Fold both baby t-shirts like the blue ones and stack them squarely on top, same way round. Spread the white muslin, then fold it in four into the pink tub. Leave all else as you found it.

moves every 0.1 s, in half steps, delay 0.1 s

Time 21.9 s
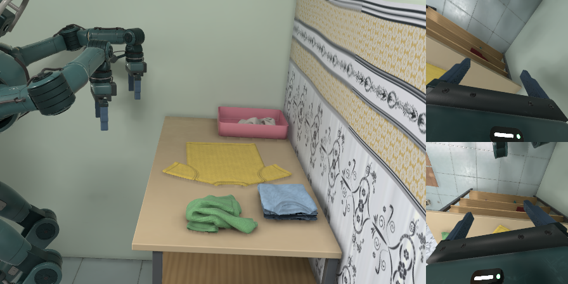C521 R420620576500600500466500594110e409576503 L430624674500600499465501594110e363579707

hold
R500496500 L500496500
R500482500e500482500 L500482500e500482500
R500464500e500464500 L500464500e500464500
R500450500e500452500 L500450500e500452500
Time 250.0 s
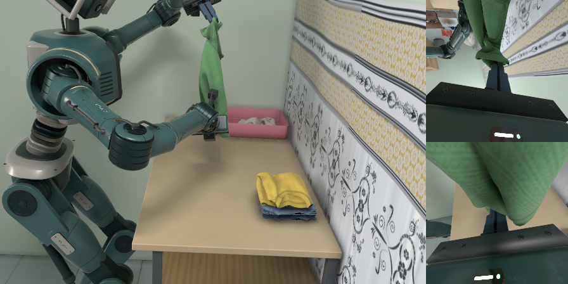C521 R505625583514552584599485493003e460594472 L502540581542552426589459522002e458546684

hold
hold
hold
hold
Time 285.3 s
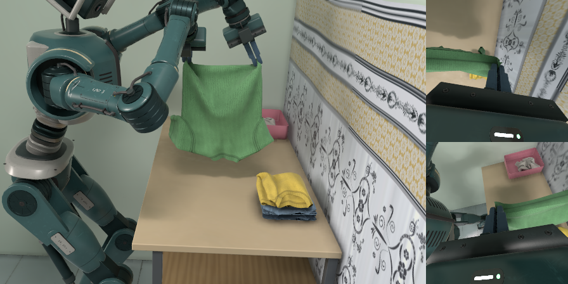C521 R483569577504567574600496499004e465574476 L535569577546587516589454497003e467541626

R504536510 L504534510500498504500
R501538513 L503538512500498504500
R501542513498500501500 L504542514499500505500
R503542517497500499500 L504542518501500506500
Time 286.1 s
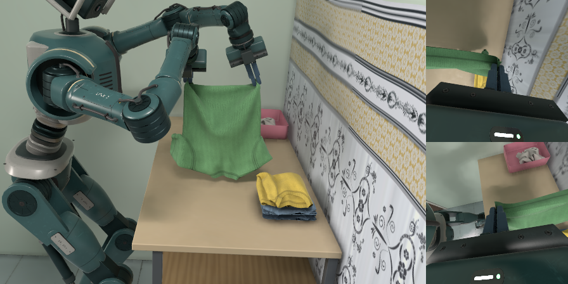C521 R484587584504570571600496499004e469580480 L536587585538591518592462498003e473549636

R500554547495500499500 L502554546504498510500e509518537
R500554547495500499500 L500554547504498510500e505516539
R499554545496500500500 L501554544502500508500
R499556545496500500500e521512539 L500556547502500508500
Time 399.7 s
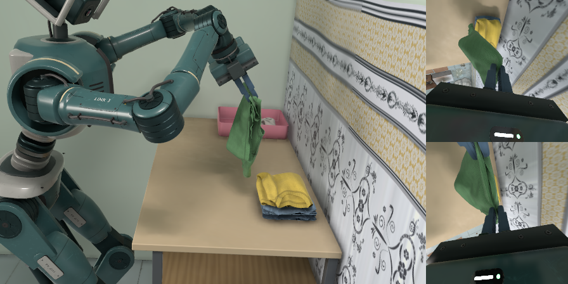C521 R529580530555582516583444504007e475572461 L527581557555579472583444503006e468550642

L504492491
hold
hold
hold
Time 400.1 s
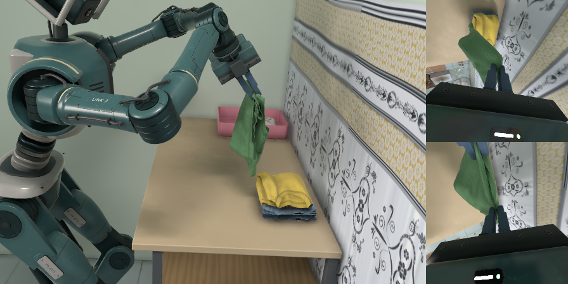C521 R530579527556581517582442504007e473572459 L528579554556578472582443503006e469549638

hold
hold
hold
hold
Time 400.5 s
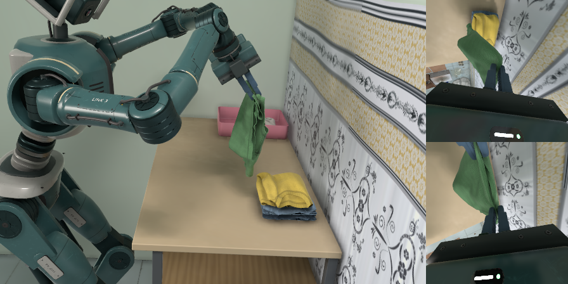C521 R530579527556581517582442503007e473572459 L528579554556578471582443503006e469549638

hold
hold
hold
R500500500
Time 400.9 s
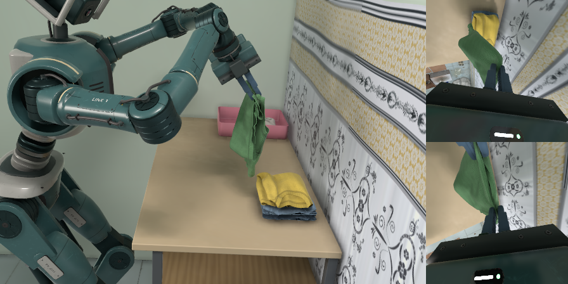C521 R530579527556581517582442503007e473572459 L528579554556578471582443503006e469549638

R509500499 L509500499
R527500498 L527500498
R538502498499500498500 L538502498
R540502497 L540502497501500497500
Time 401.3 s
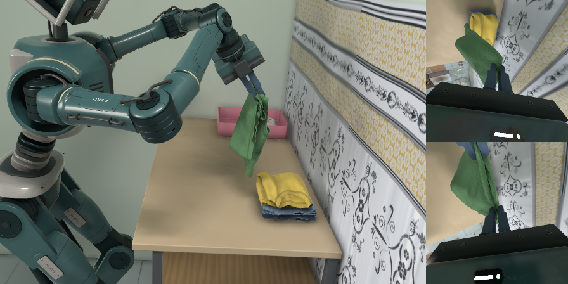C521 R534579527557581516581442504007e474572461 L533579554556578472582443503006e470550636

R534502498 L534502498
R529500498501500497500 L529500498
R525506499 L525506499
R519516500 L519516500
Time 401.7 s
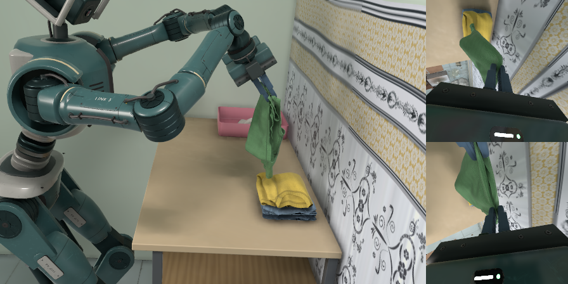C521 R540579527557580516581441504007e475572462 L538580554556578472581442503006e471552634

R514528501 L514526501
R514534501 L514534501e503510501
R516536500 L516536500499500498500
R518534498 L519534500
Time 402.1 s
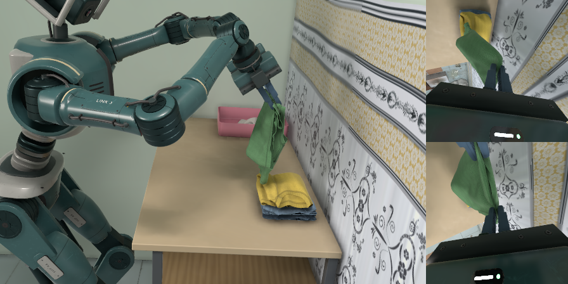C521 R543585527558580517581441504007e475574462 L542585554557577472581442503006e472554633

R521530499501500497500 L520530502501500497500
R523528500 L522530501501500497500
R525530499501500497500 L525528499
R526528500 L528528499499498498500
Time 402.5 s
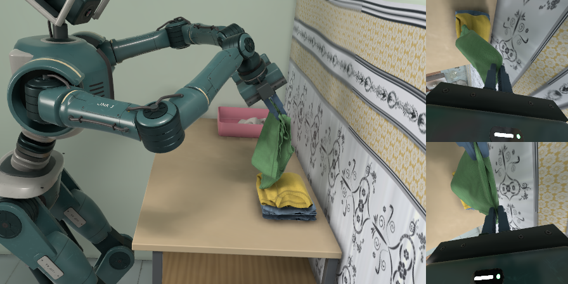C521 R548591527558579517580440504007e476578462 L546592554558576472580440503006e474557632

R529528501499500498500 L529528501501500497500
R532528502501500497500 L531528500501500497500
R533526501 L533526501501500497500
R535526500501500497500 L535524500
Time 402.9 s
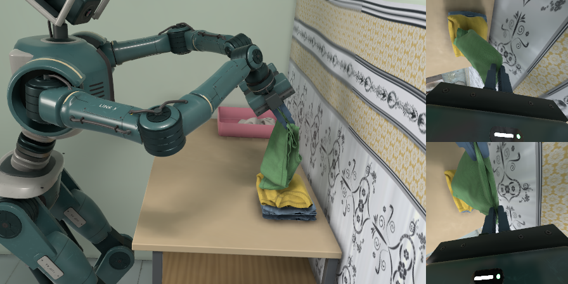C521 R554597527559579517579439504007e477581464 L552598554559576472579439503006e475561630

R528520499 L527520502499500498500
R513510499499500498500 L513510499499500498500
hold
hold
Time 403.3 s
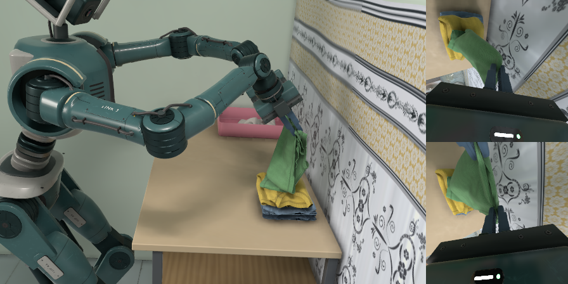C521 R558601527560578517579439504007e477582466 L557601554560575472579439503006e476565627

R500500500
hold
hold
hold
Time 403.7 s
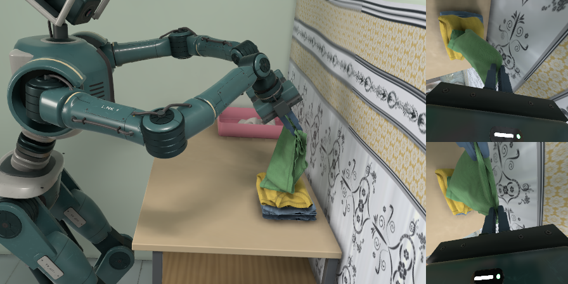C521 R558601527560578517579438504007e477582466 L557601554560575472579438503006e476565627

hold
hold
hold
hold
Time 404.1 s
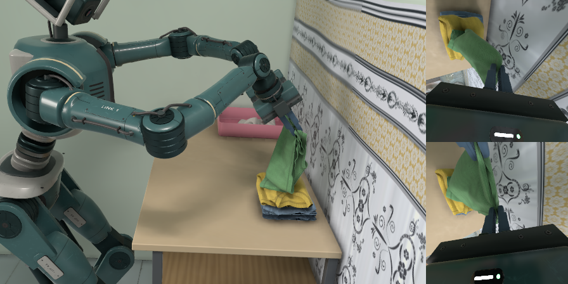C521 R558601527560578517579438504007e477582466 L557601554560575472579438503006e476565627

hold
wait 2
R514506501 L514506501
R527512502 L527512502
R533518501499500498500 L534518502501500497500
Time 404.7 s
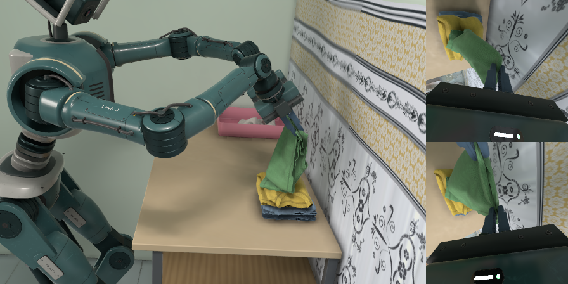C521 R560601527560578517579438504007e478582467 L558602554560575472579438503006e477565627

R531518500501500497500 L533518501
R529518501501500497500 L528520499
R528520499 L526520500499500498500
R528524499501500497500 L526522500
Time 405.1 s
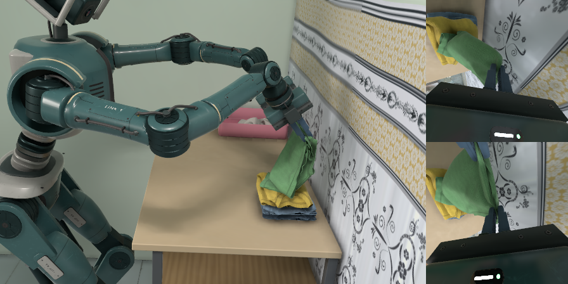C521 R567605527561577517578438504007e479584470 L565606554561574472578438503006e478568623

R526524500500500496500 L526524500501500497500
R522526501 L522524498
R514526501 L516526500500500496500e502512492
R503526501501500497500 L504526500e501504502
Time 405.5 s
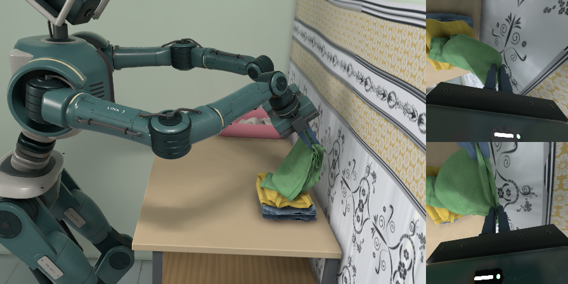C521 R571611527562576517577436504007e480586473 L570611554562574472577437503006e479572619

R493524500 L494526501e498502513
R485524498500500496500 L484524500501500497500e500508519
R481522500 L479522501e497508525
R478524499 L478522502501500497500
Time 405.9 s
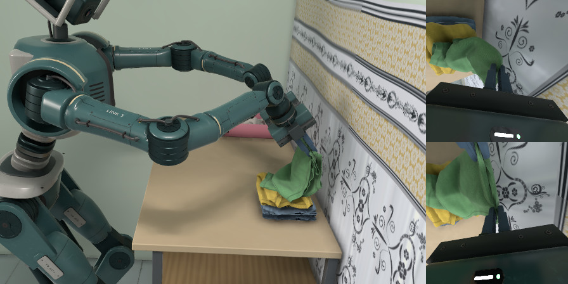C521 R570616527564575517575434504007e479589471 L568616554563572472576435503006e478573620

R477520500502500499500 L478522499
R476522498 L477520500
R476520498 L474520500
R474520500499500498500 L472520501499500498500
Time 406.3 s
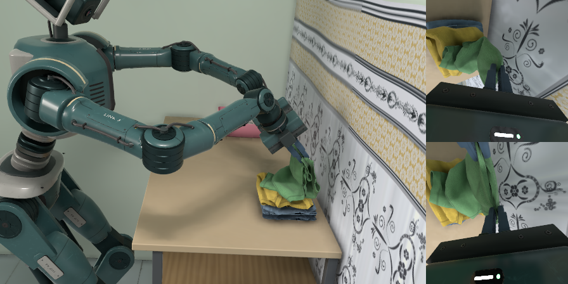C521 R565620527565574517575434503007e477592467 L563620554564572472575434503006e478574625

R472518501 L472520501
R469518500 L469518500
R469516500 L471514502
R480512498 L481510500502498499500
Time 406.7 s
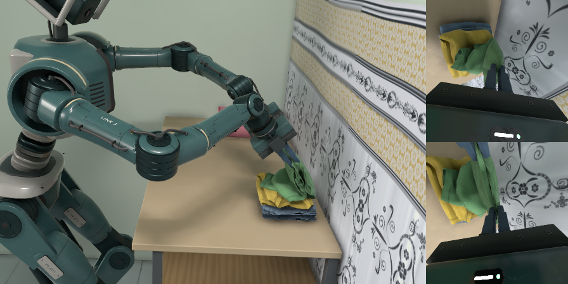C521 R559624527565574517574433504007e474594463 L557624554564571471575433503006e477576629

hold
R500500500 L499502498500500500500
hold
hold
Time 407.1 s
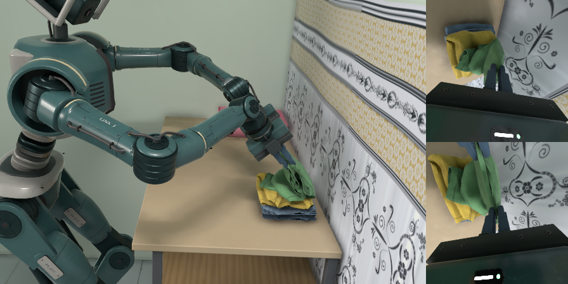C521 R557625527565574517575433504007e473595462 L555625554565571472574433503006e477576630

hold
hold
R493508500501500497500 L491506501501500497500
R484516500501500495500 L482514502500500496500
R478522499501500495500 L478522502500500496500
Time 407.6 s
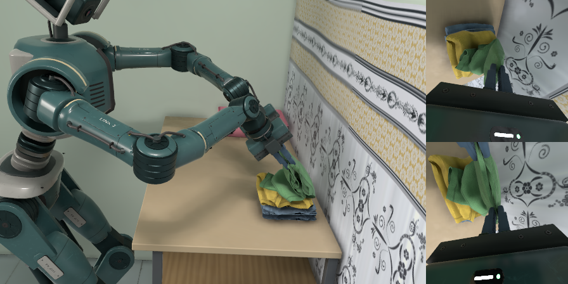C521 R557625527566573517574433504007e473595461 L555626554565570472574433503006e477576631

R479520501500500496500 L479522501500500496500e497502511
R479522501500500496500 L481522500501500495500e498504508
R481524500500502496500 L484522500501500495500
R483526499500500493500 L482526502500500496500
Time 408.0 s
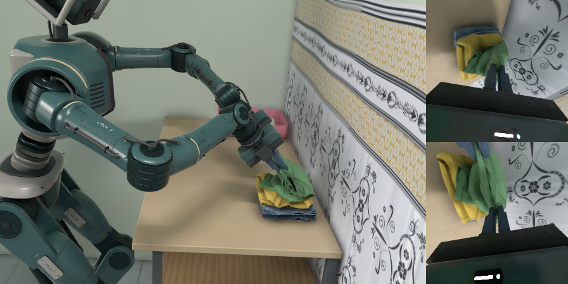C521 R552630528568571517572430504007e470598458 L551630554568568472571430503006e477577633

R484526500500500493500 L484526500500500493500
R486528499500500493500 L484528500500500493500
R486528499500500493500 L486526499500500493500
R492518498 L493516500
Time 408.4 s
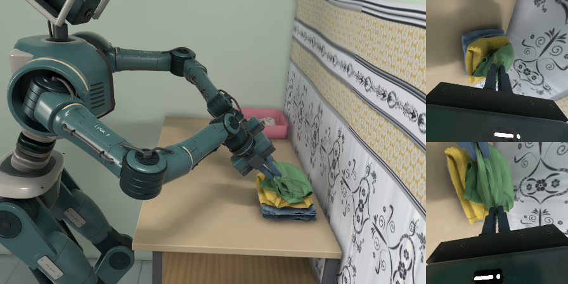C521 R549635528572568517568427503007e468602456 L547636554571565472568427503006e476582635

hold
L500500500
hold
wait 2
R500500500500500500505 L500500500500500500505
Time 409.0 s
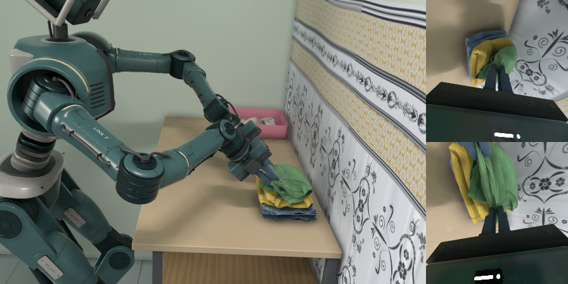C521 R548637527573566517567426503007e467603455 L546638554572564472567426503006e476583635

hold
R500500500500500500509 L500500500500500500504
L498500501
R498500501
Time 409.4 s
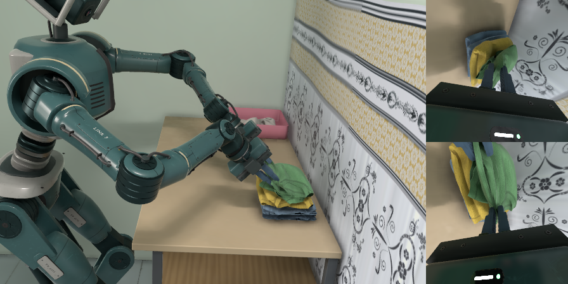C521 R548637527573566517567426503007e467603455 L546638554572564472567426503015e476583635

hold
R498500501500500500508 L500500500500500500508
hold
R497500499500500500508 L497500499500500500508
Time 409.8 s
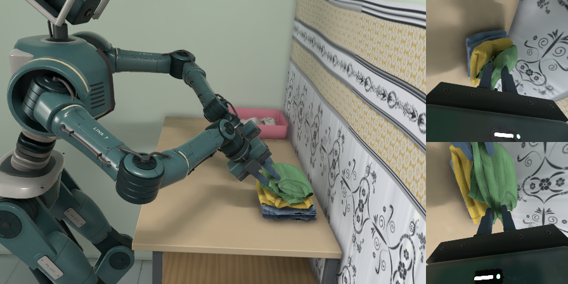C521 R547637527573566517567426503024e467603455 L546638554572564472567426503023e476583636

hold
R496500500 L496498500
R488496500 L488496500
R478494499 L479492501
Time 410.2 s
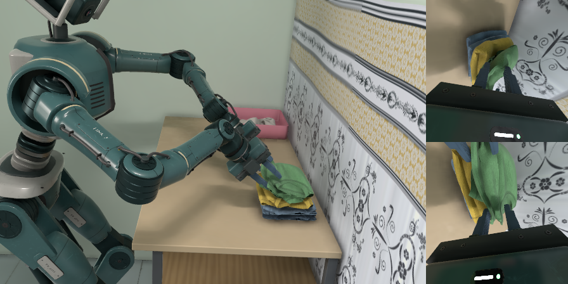C521 R547637527573566517567426503032e466603455 L545638554572564472567426503031e476583636

R468488498 L469488500
R462486500500500500503 L463486501500500500503
R461480501500500504500 L459482502500500504500
R459476502499500510500 L459476502500500507500
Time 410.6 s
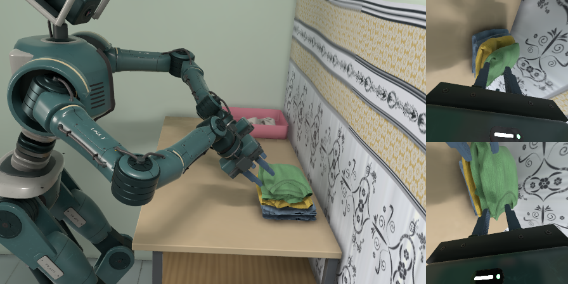C521 R541635527573566518567425503035e464603453 L539635554572564472567426503034e475582638

R457468503499500510500e500490496 L457470503499500510500e496470512
R454466505499500510500e501482495 L455466504499500510500
R452460506499500510500 L452460506502500511500
R456458506498500508500 L455460507501500509500
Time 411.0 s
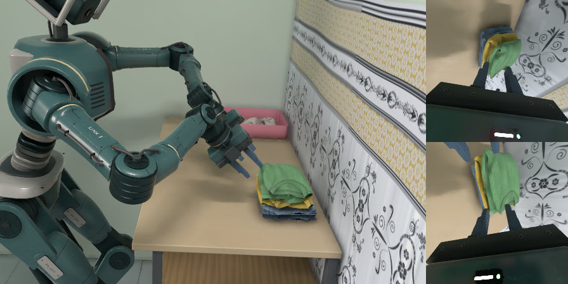C521 R532629528569571517571430503035e464600451 L530630555568568472571430503034e474577641

R473474505499500505500 L472476503
R491492501 L491492501499500503500
L500500500
hold
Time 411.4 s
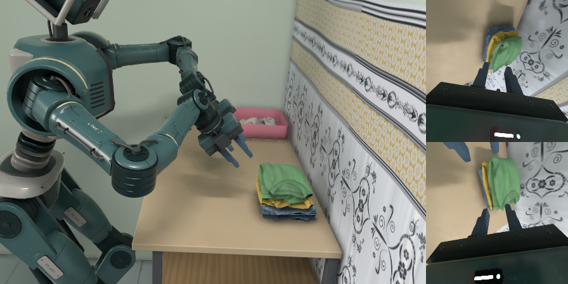C521 R526624529566574517574433504035e465597451 L524624556565571472574433503034e473573644

R500500500
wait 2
B500503500
B500509500
B501517500
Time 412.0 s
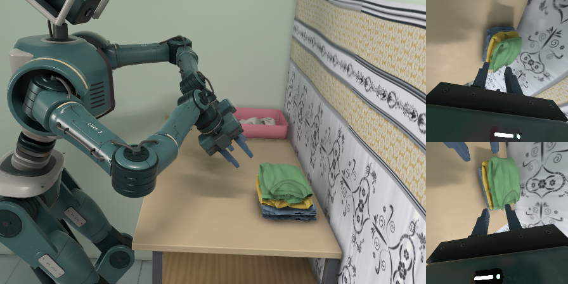C521 R526624529566574517574433504035e465597451 L524624556565571472574433503034e473573644

B501523500
B501528500
B501532500
B502535500
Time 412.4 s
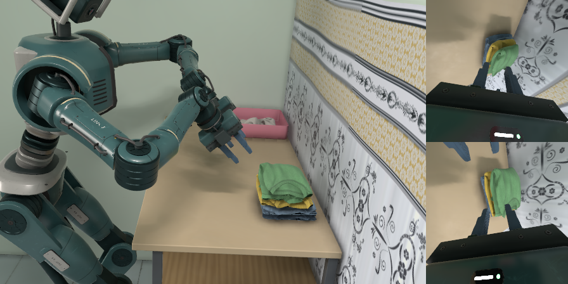C521 R526624538566574517574433504035e465597460 L524624565565571472574433503034e473573653

B502536500
B502534500
B501532500
B501529500
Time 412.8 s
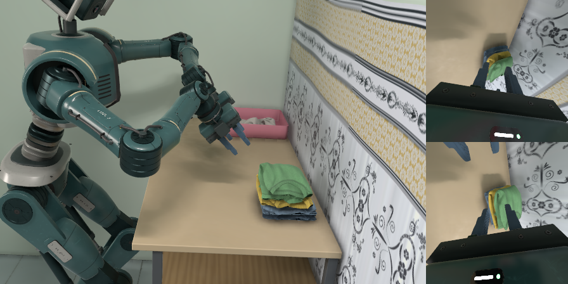C521 R526624552566574517574433504035e465597474 L524624579565571472574433503034e473573667

B501524501
B501517501
B501510500
hold
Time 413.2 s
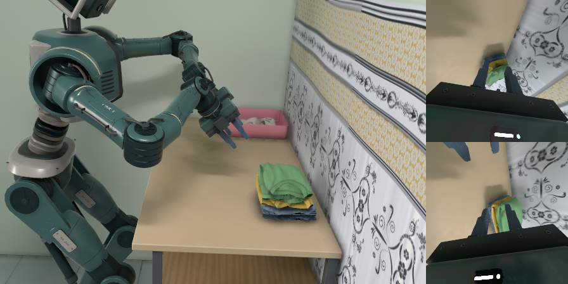C521 R525624563566574517574433504035e465597485 L524624590565571472574433503034e472573678

hold
hold
hold
hold
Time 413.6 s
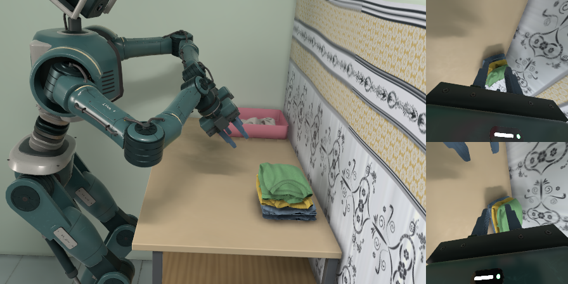C521 R525624563566574517574433504035e465597485 L524624590565571472574433503034e473573679

L509492530508510505500
L519486561517518508497
L524482577520522509500
L522484578521522511500
